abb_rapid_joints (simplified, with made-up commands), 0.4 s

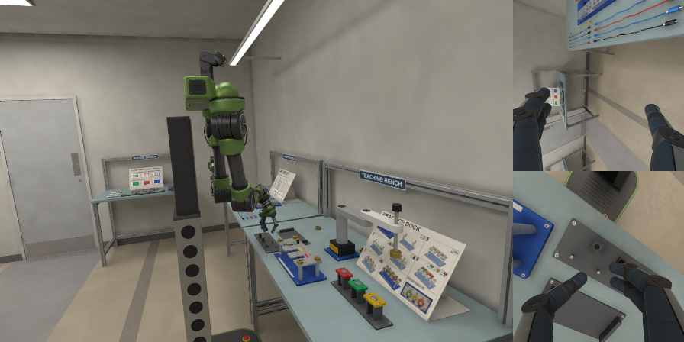R joints -62 15 75 -34 -104 -71, 337 153 923, -4 4 -100, -62 78 5, 30, tips 0 -24 145, 12 23 147, -12 23 146. L joints 88 -12 135 0 -108 0, 94 632 1133, 3 81 -58, -2 -58 -82, 126, tips 0 75 145, 12 -74 147, -12 -74 147. Torso joints 801. Base. Camera -92 -1285 1522, 25 96 -16, 96 -26 -6
T_ROB_R: MoveAbsJ [-62.2,14.7,75.0,-34.3,-104.0,-70.9], v10, fine, tool0;
T_ROB_R: g_MoveTo 30.3;
T_ROB_R: Set_thumb [0.0,-24.4,145.0];
T_ROB_R: Set_index [11.5,22.9,146.6];
T_ROB_R: Set_middle [-11.5,22.9,146.5];
T_ROB_L: MoveAbsJ [88.3,-11.8,134.5,0.0,-108.0,-0.4], v10, fine, tool0;
T_ROB_L: g_MoveTo 126.1;
T_ROB_L: Set_thumb [0.0,75.2,145.4];
T_ROB_L: Set_index [11.5,-74.1,146.5];
T_ROB_L: Set_middle [-11.5,-74.1,146.5];
Set_torso [800.6];
Set_base [0.0,0.0,0.0];

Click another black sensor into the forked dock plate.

T_ROB_R: MoveAbsJ [-67.4,22.9,53.4,-33.2,-91.9,-63.9], v300, fine, tool0;
T_ROB_R: g_MoveTo 30.4;
T_ROB_R: Set_thumb [0.0,-24.8,145.0];
T_ROB_R: Set_index [11.5,22.6,146.6];
T_ROB_R: Set_middle [-11.5,22.8,146.5];
T_ROB_L: MoveAbsJ [88.3,-12.0,134.7,0.0,-108.0,-0.4], v10, fine, tool0;
